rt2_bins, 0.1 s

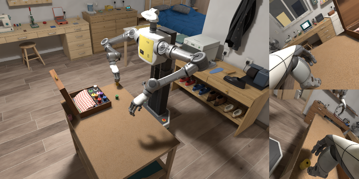R 392 -91 78, 0 1 -100, 17 99 1, 45, tips 14 20 134, 25 81 136, 7 82 136, -11 81 131. L 564 498 193, 9 -6 -99, -99 -9 -9, 50, tips 13 -18 134, 25 -83 136, 7 -83 135, -11 -84 131. Base. Camera 1090 1250 1054, -46 -67 -59, -83 55 2

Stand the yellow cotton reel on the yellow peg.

0 128 128 120 128 128 128 144 128 128 128 128 128 128 128 128 128 128 128 128 128 128 128 128 128 128 132 128 128 128 128 128 128 128 128 128 128 128 128 128 128 128
